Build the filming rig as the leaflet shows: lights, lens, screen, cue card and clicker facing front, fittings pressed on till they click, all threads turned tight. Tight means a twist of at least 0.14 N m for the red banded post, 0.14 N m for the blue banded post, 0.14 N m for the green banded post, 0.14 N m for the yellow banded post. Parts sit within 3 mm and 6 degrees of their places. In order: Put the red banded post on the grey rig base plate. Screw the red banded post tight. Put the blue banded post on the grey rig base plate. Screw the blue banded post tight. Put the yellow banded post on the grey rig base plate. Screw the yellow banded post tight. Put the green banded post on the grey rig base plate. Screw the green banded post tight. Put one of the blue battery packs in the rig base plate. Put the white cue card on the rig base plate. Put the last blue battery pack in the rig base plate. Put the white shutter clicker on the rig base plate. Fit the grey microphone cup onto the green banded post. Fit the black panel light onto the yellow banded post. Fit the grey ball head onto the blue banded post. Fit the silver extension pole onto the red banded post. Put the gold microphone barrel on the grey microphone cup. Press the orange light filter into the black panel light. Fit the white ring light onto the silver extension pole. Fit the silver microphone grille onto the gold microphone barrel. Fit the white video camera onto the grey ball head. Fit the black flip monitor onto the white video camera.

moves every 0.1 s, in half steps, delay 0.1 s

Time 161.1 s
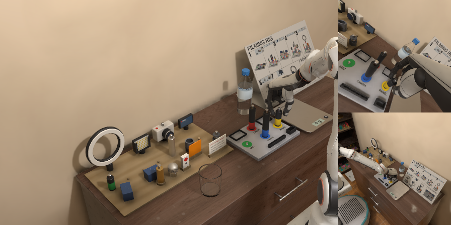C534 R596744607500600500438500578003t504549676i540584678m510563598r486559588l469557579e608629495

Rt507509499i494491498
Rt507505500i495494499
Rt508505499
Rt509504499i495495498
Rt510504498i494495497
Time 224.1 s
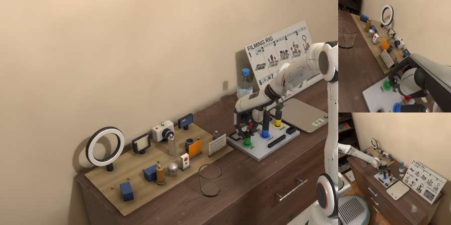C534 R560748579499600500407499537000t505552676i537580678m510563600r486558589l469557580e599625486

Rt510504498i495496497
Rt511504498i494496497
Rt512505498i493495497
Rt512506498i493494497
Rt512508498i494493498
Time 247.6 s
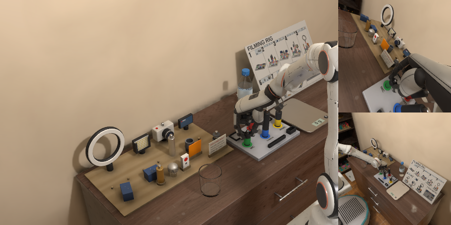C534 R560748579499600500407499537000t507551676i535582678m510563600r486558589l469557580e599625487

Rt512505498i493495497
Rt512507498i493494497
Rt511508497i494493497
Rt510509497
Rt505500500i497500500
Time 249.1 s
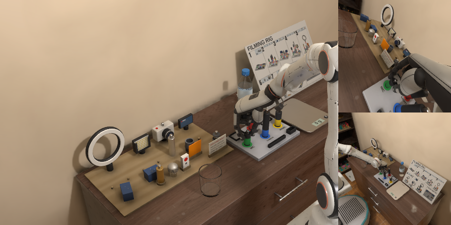C534 R560748579500600500407499537000t504553676i539580677m510563600r486558589l469557580e599625487

Rt508505500i496494499
Rt509504500i496495498
Rt510504499i495495497
Rt511504498i494496497
Rt512505498i493495497
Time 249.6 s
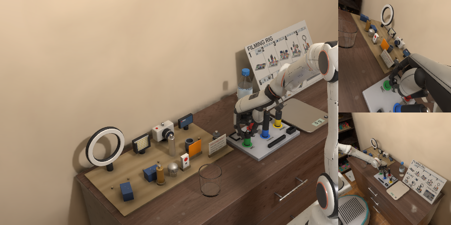C534 R560748579499600500407499537001t508550677i534583678m510563600r486558589l469557580e599625487

Rt512506498i493494497
Rt512507498i494493498
Rt511508497i495492497
hold
Rt504498499i498502499
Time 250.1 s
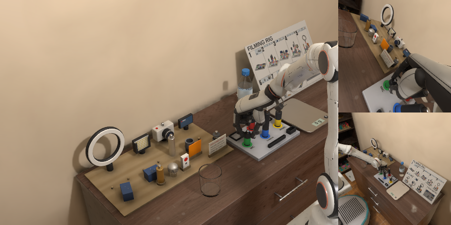C534 R560748579499600500407499537008t519545676i523587678m510563600r486558589l469557580e599625487

Rt502496500i499505500
Rt500497500i502504500
Rt493499500i507501500
Rt486504500i513497500
Rt484508500i515493500
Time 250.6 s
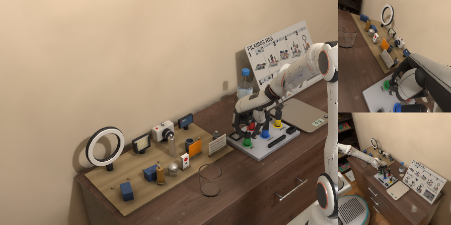C534 R560748579499600500407499537014t517542676i527590677m510563600r486558589l469557580e599625487

Rt489509500i510492500
Rt498509499i503492499
Rt505509499i497491498
Rt507509499i494491498
Rt508505500i496494499
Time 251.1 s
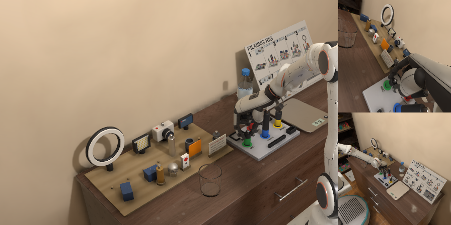C534 R560748579500600500407499537000t505553676i538580677m510563600r486558589l469557580e599625487

Ri496495499
Rt509504499i496495498
Rt510504498i494495497
Rt511505498i493495497
R502500498t512505498i493495497
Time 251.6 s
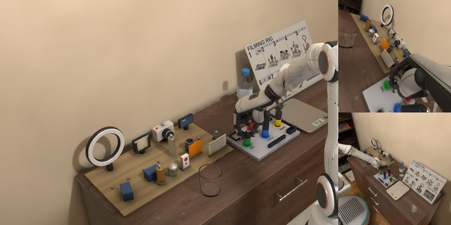C534 R560748579499600500407499537003t509549676i533583678m510563600r486558589l469557580e599625487

Rt512507498i493494497
Rt511508498i494493498
Rt509509498
Rt505499500i498500500
Rt503496499i499503499
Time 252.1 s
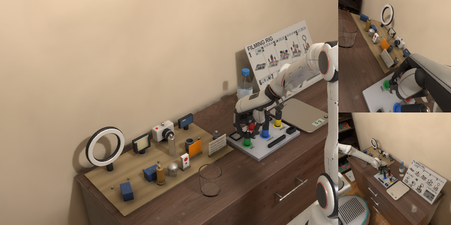C534 R560748579499600500407499537008t519546677i523587678m510563600r486558589l469557580e600625487

Rt501496499i500504499
R500500498t496498500i505502500
Rt488502500i511499500
Rt484507500i515494500
Rt486509500i513492500
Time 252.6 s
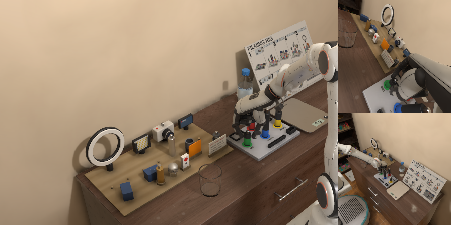C534 R560749579499600500407499537012t513543676i531590678m510563600r486558589l469557580e599625487

Rt494508500i506492500
Rt502509500i498491499
Rt507509499i494490498
Rt508506500i495493498
Rt508505499i496494498
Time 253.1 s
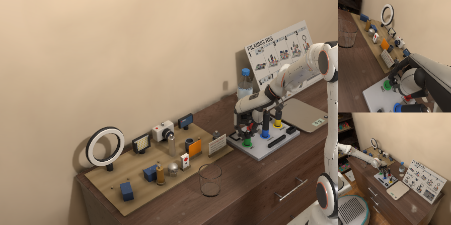C534 R560749579499600500407499537000t505553676i537580678m510563600r486558589l469557580e599625487

Rt509504499i496495497
Rt510504498i495495497
Rt511504498i494495497
Rt512505499i493495498
Rt514505499i493495498
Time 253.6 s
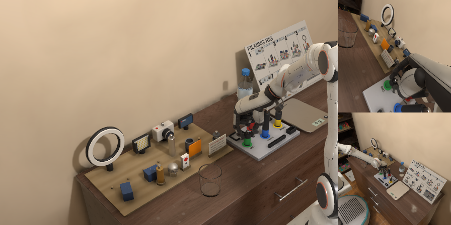C534 R560749579499600500407499536003t508549675i532584678m510563600r486558589l469557580e599626487

Rt514506499i493494498
Rt514506498i495493497
Rt511507498
Rt509503499i499496498
Rt508496501i500503500
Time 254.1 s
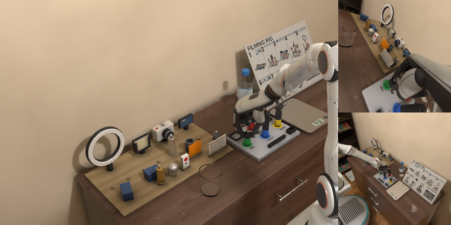C534 R560749580499600500407499536006t514548675i523586677m510563600r486558589l469557580e599626487

Rt508494501i500505500
hold
hold
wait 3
Ri499500500m499500503r500500503l500499502
Rr500498504l501498504
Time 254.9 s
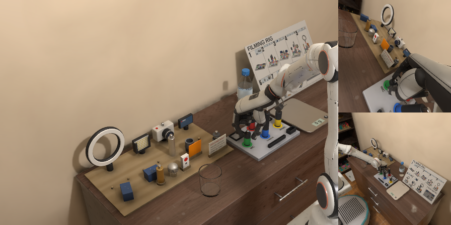C534 R560749579499600500407499537014t522541676i523591677m510563600r486558589l469557580e599625487

Rt499501500i499502500m499499505r500499504l501499504
Rt500504500i500498500
Rl500500501
Rt500504500
Rt500499500i500497500
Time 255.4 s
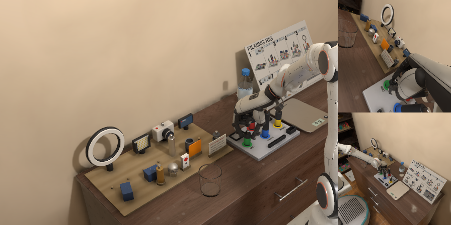C534 R560749579500600500407499537011t522544676i522591678m509562605r486557593l470556584e599625487

hold
Ri500497501
Rt500503499i500499499
Rt502523493i503480493m500500497r500500498l501500498
Rt504540485i506464484m500500495r500500496l501501496
Rt505548478i508456478r500500496
Rm500500495r500500496l501501496
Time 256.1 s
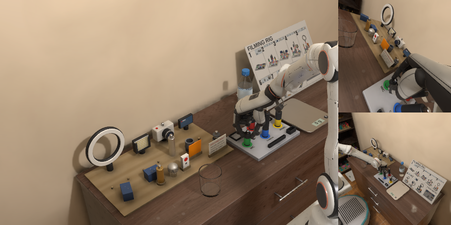C534 R560749579500600500407499537007t522546676i524587677m509562601r486557590l470556582e599626487

Rt505547478i507455477m500500496r500500496l501501497
Rm500500496r499500496l500501497
Rm500500496r499501496l500501497
Rm500500496r500501496l500501497
R500498500500504500500m500500496r500501496l500501497
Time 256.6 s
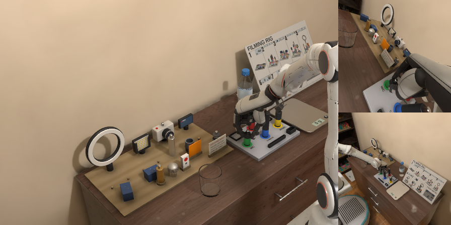C534 R560749579500600500407500537006t522547676i522587677m509562595r486557584l470558576e600625487

R500498500500510500500m500500496r500501497l500501497
R500498500500514500500
R500498500500516500500m500501497r499502498l500501498
R500498500502516500500
R500498500502516500500
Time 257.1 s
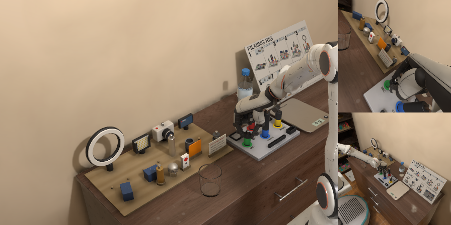C534 R560749579499600499412500547006t519547676i522587677m509563590r486559580l469559573e599625485

R500496500502516500500m500501500r500502499
R500496502502518500500
R500496502502518500500
R500496502500516500500t512546478i508456478
R502496502500516500500
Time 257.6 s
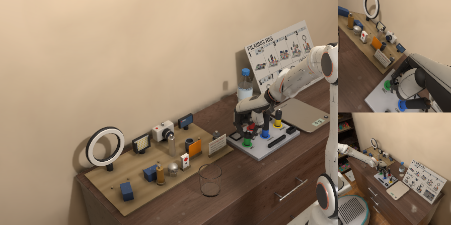C534 R560749578499600500420499560006t516548675i523586677m509564589r486561579l469560572e599623481

R502496502502516498500
R500496502502516498500t515546478
R500496502502516500500
R502496502502514500500
R502496502502510498500
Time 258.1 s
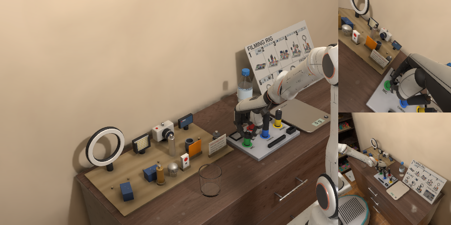C534 R560749578499600500429500570006t515548675i524586677m509564589r486561579l469560572e599623478

R502496502502508498500t516547478i507457478
R502496502502506500500
R502496502500506500500t517547478
R502496502500508500500
R502496502502508500500
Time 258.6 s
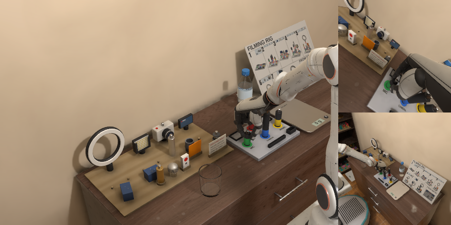C534 R560749578499600499433500574006t516547675i524586677m509564589r486561579l469560572e599622476

R502496502502506500500t518547477
R502496502502506498500
R500498500500500500500
hold
Rt519548477i507458479
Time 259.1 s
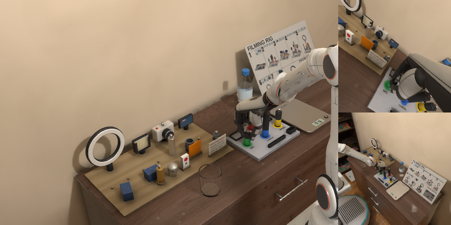C534 R560749578499600500435500576006t517547675i524586677m509564589r486561579l469560572e599622476

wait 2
Rt517543482i506461482
Rt508521494i502482494
Rt500499500i500501500
hold
R502500498t501499500i500502500
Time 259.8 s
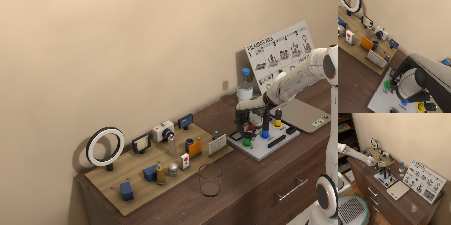C534 R560749578499600500435500576009t516545676i524587677m509564589r486561579l469560572e599622476

Rt501499500i500502500
Rt501497500i500503500
Rt503492500i499508500m500498507r500498506l501498505
Rt503493500i498507500m500499508r500498505l500498504
Rt503496501i498504501m500500508r500497510l501497508
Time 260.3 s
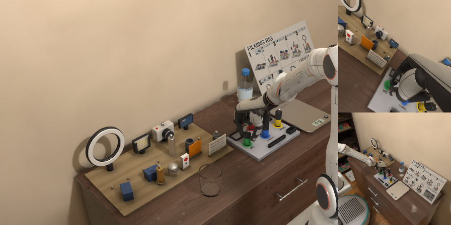C534 R560749578499600500435499576018t518539676i523594677m509563593r486560583l469558575e599622476

Ri499499501m500500504r500499506l500500505
Rm500500503r500500505l500501504
Rt501501500m500500503r500500503l500500502
Rm500500503r500500503l500500502
Rm500500503
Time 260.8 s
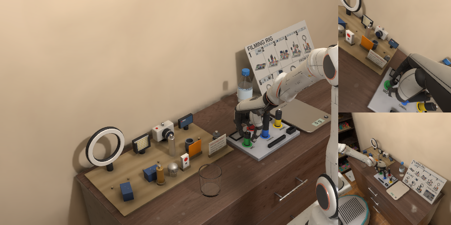C534 R560749578499600500435499576020t521537677i522595679m509563600r486558591l469557582e599622476

Rm500500503r500499502l501499501
R500488500m499500503l501499501
R500476500
R500460498m500500502l501499501
R500446496
R485444489500496500500m500500501
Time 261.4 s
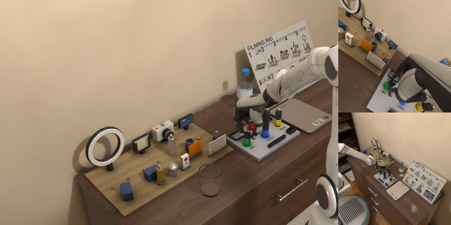C534 R560744578499600500435499576020t521538677i522595679m509562605r486557594l470556584e599621473

R464450479500488498500
R439458465502482496500
R420464452504476496500i499500500
R407468445504474498500t500494500i499506500
R407470445502474498500
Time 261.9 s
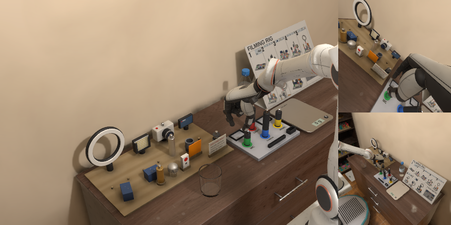C534 R547731571501600502426500567019t521538677i522595679m509562605r486557594l470555584e600620463

R405472445502472498500
R407476445504470500500
R405478443504470500500
R403482442504472500500
R405488443502472500500
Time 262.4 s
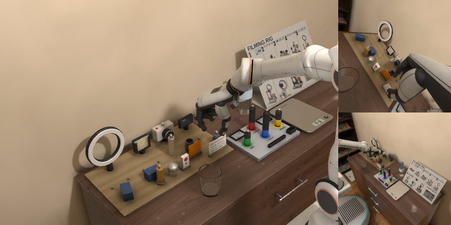C534 R522725557504600507411500545028t521532677i521601679m509562605r486557594l470555584e599620460

R405492445502472502500
R403498444504472502500
R405504443504472502500
R407512443504472502500
R407520445502472502500
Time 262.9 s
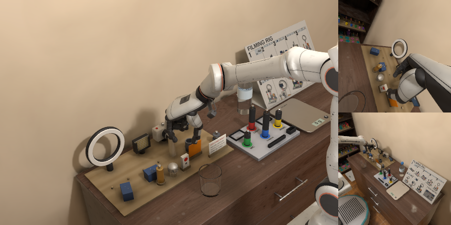C534 R495723543504599512402501521028t521532677i521601679m509562605r486557594l470555584e593620464

R407528445502472504500
R412534447504472504500
R412540447504472504500
R412544449504474504500
R414546449504474504500
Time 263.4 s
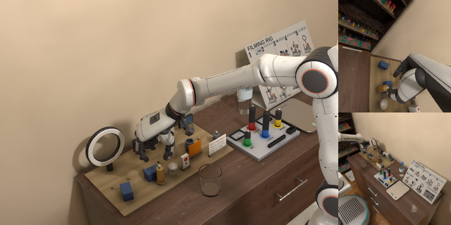C534 R470731529501599517400502495028t521532677i521601679m509562605r486557594l470555584e580624470

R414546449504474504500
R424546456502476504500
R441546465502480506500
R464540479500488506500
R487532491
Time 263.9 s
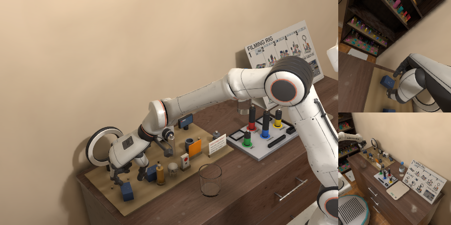C534 R448744517496598520404502473028t521532677i521601679m509562605r486557594l470555584e563631475

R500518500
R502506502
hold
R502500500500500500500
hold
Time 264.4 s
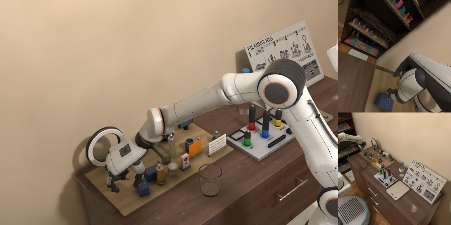C534 R446748515494598520404500471028t521532677i521601679m509562605r486557594l470555584e560633476

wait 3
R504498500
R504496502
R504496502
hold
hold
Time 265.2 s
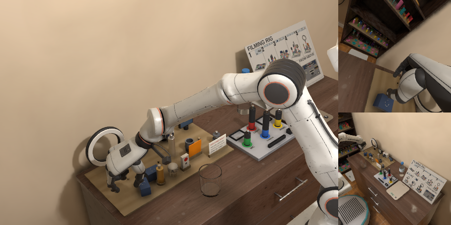C534 R446748516495598520404501471028t521532677i521601679m509562605r486557594l470555584e560633476

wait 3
R504488500
R508480501
R525476508500498500500
R541480513500496500500
R552486518500496502500
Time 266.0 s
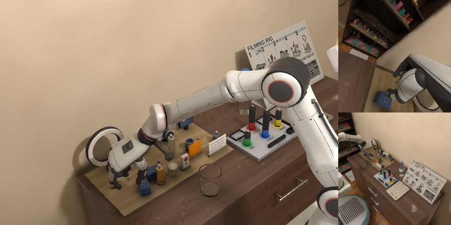C534 R450745517494598520405501470028t521532677i521601679m509562605r486557594l470555584e563631475

R554494518500496500500
R547506516500496498500
R537516511500496498500
R521520506
R508518501
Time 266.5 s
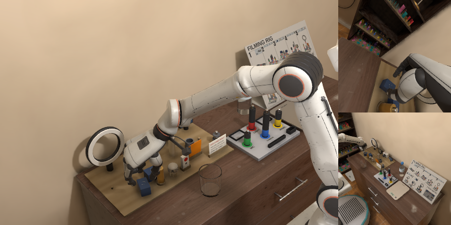C534 R461746520493598520406500467028t521532677i521601679m509562605r486557594l470555584e569628475

R502510500
R502502500
hold
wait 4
R504510500
R504522498
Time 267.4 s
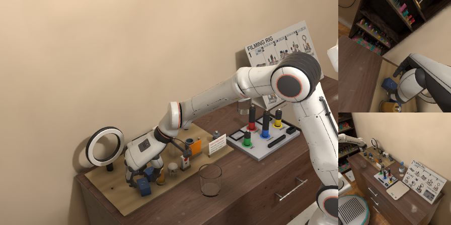C534 R461748521494598520406501467028t521532677i521601679m509562605r486557594l470555584e568629476

R502528498
R502522500
R504514500
hold
hold
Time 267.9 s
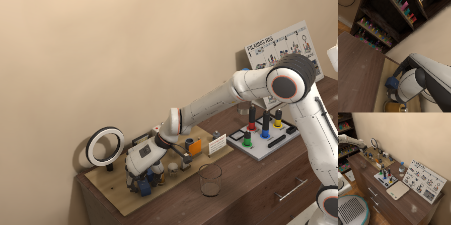C534 R461755520494598520406501467028t521532677i521601679m509562605r486557594l470555584e566630478

Rt500505500i500495500
Rt500507500i500493500
Ri500493500
Rt500505500i500492499
Rt500504500i500492499
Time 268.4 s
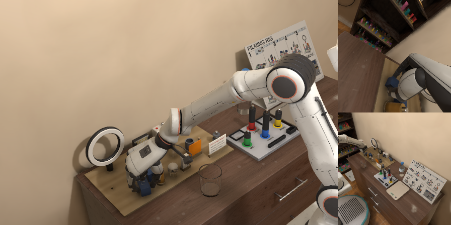C534 R461755520494598520406501467019t521538677i521595679m509562605r486557594l470555584e566630478

Rt500500499i500497499
Rt502519495i503481495m500500498r500501498l500500499
Rt504538487i506464486m500499495r500500496l500500496
Rt506551479i509452477r500500496l501501496
Rm500500495r500500496l501501496
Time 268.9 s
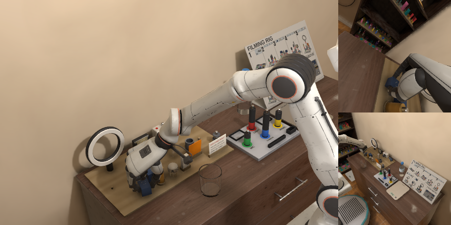C534 R461755520494598520406501467015t521540676i521590678m509562602r486557591l470556582e566630478

Ri509452477m500500495r500500496l501501496
Rr500500496
Rt506549479m500500496r500501496l500501497
R502494500m500500496r500501496l500501497
R502484500
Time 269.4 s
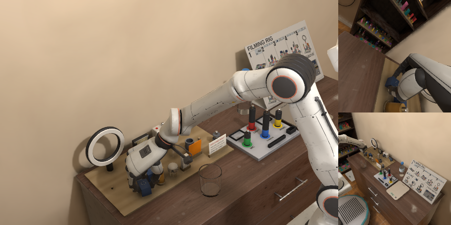C534 R461755520494598520406501467014t521541676i523591678m509562595r486557585l470557576e566630478

R502468502i508451476m500500496r499501496l500501497
R507442507500504500500
R511418517500508500500m500501497r499502498l500501498
R519408533500512500500
R530406546498516500500m500502498r500502499
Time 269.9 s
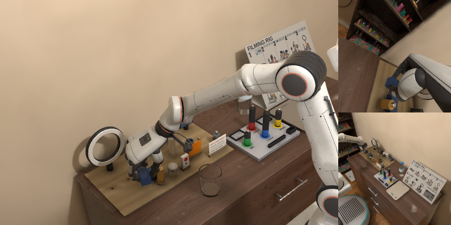C534 R463741523494598520404500470014t521541676i522591678m509562590r486559580l469559573e571628475

R545422557498520500500
R560438567500522500500
R570462573502522498500
R578476576502524498500
R580488574500524500500
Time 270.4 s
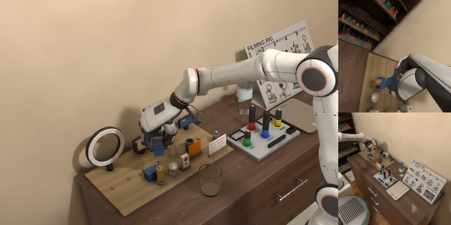C534 R477725540498598521401500489015t521541676i522591678m509564588r486560580l469559572e582623471

R582492578500526500500
R582494578502526498500
R580496576502524498500
R580496576502524498500
R582494576502526498500
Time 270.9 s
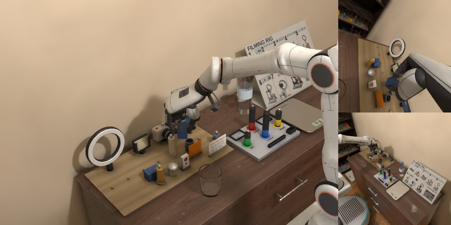C534 R499723560502598520401499512015t521541676i522591678m509564588r486560580l469559572e589622471

R582494576502526498500
R580494576502524498500
R580496576502524498500
R580496576502524498500
R582496576502526498500t508549479r499501499
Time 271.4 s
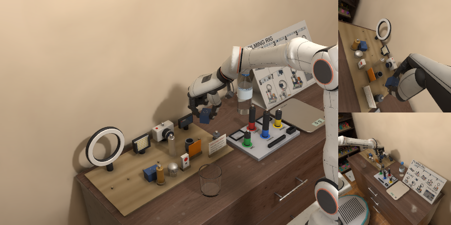C534 R521722580507598519406499535015t521541676i522591678m509564588r486560580l469559572e592622474

R582496578502526500500
R580496576502524500500
R580496576502524498500
R580496574502524498500
R580498574502524498500
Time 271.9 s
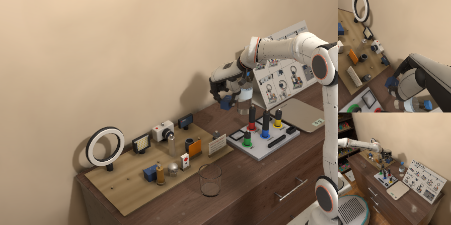C534 R543721601510598517417500555015t522541676i522591678m509564588r485561579l469559572e594624481

R586502571502526498500
R585512563502524498500
R588528545504522498500
R586548525502520498500
R577566504502516498500
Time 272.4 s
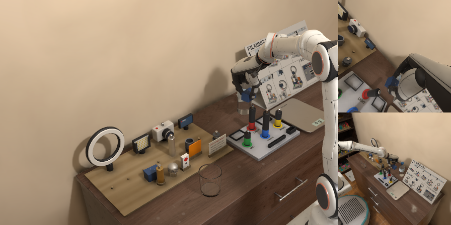C534 R567726617514598513431500572015t522541676i522591678m509564588r485561579l469559572e597627490

R567580491502512498500
R547578484502508498500
R529572486
R513550493
R506532496
